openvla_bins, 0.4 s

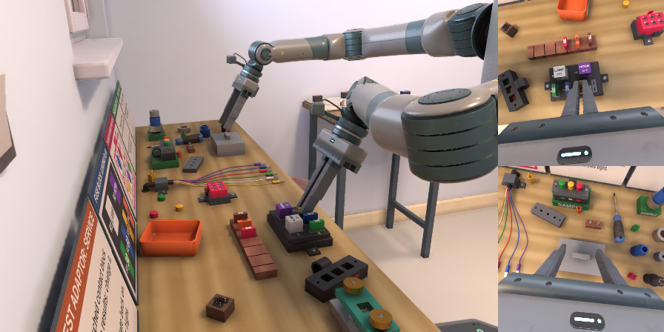R -79 -143 1385, -46 87 18, -25 -32 91, 72. L 119 89 873, -47 87 17, -26 -32 91, 8. Camera 435, -3 -94 -34

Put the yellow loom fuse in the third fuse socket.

128 128 128 128 128 128 143 127 120 125 128 128 128 0
